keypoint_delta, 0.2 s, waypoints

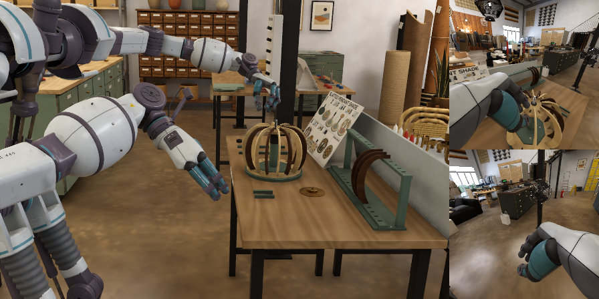R -11 374 951, 57 81 13, 23 0 -97, 15, tips 21 40 154, 33 75 155, 9 75 155. L 169 364 1845, -15 80 -58, -90 13 42, 14, tips 21 -40 153, 33 -75 155, 9 -75 154. Base. Camera 1437, 1 29 96, 100 -2 0

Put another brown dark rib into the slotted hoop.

R500500500501500495499500504t500500500i500500500 L515485459528503490542502503t500500500i499500500m500500500 B500500500
